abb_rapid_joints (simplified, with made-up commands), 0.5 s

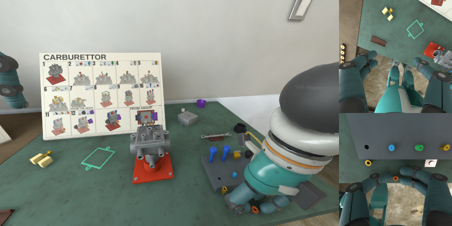R joints 66 64 -87 132 -119 72 -6, 284 -196 4, 0 0 -100, 5 -100 0, 17, tips 0 -17 130, 12 16 131, -12 17 130. L joints 89 79 -71 125 -80 86 -4, 370 235 221, 1 0 -100, 34 -94 0, 80, tips 0 49 146, 12 -48 146, -12 -48 146. Torso joints 480. Base. Head -9 29. Camera 198 -14 282, 87 -13 -48, -15 -99 0
T_ROB_R: MoveAbsJ [66.3,63.9,-87.0,131.7,-118.9,72.5,-6.0], v10, fine, tool0;
T_ROB_R: g_MoveTo 16.8;
T_ROB_R: Set_thumb [0.0,-17.5,129.7];
T_ROB_R: Set_index [11.5,16.3,130.7];
T_ROB_R: Set_middle [-11.5,16.5,130.5];
T_ROB_L: MoveAbsJ [89.4,79.1,-71.2,124.8,-80.4,85.6,-4.4], v10, fine, tool0;
T_ROB_L: g_MoveTo 79.9;
T_ROB_L: Set_thumb [0.0,49.1,145.7];
T_ROB_L: Set_index [11.5,-48.0,146.5];
T_ROB_L: Set_middle [-11.5,-48.0,146.5];
Set_torso [480.4];
Set_base [0.0,0.0,0.0];
Set_head [-8.6,28.6];

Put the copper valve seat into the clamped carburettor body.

T_ROB_R: MoveAbsJ [66.9,63.6,-88.5,131.3,-119.6,71.5,-5.5], v20, fine, tool0;
T_ROB_R: g_MoveTo 16.9;
T_ROB_R: Set_thumb [0.0,-16.5,129.9];
T_ROB_R: Set_index [11.5,16.5,131.2];
T_ROB_R: Set_middle [-11.5,16.5,130.8];
T_ROB_L: MoveAbsJ [89.5,79.2,-71.1,124.9,-80.4,85.6,-4.3], v10, fine, tool0;
T_ROB_L: g_MoveTo 80.6;
T_ROB_L: Set_thumb [0.0,49.4,145.7];
T_ROB_L: Set_index [11.5,-47.7,146.3];
T_ROB_L: Set_middle [-11.5,-47.7,146.3];
Set_base [0.0,-0.2,0.0];
Set_head [-8.4,28.6];
